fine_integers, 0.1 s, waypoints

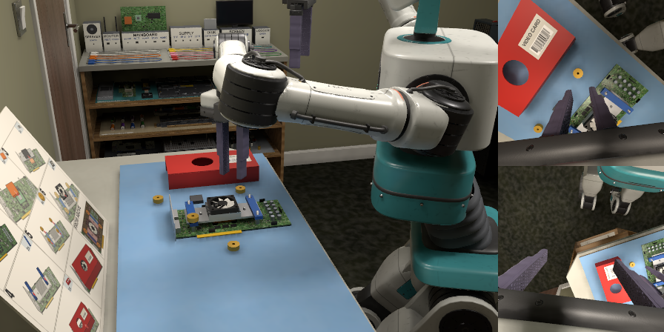R 339 -155 1126, 0 0 -100, 0 100 0, 128. L 429 115 933, 0 1 -100, -96 28 0, 32. Base. Camera 137 1061 1393, 24 -88 -41, -97 -26 0
33877,-15540,112588,-1,-31414,13,12800,42861,11457,93271,-18874,25076,90,3243,0,0,0

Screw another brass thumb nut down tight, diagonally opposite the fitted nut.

33911,-15521,112556,0,-31412,-3,12800,42384,9811,93194,-21319,23005,-11,3243,8,-6,-5
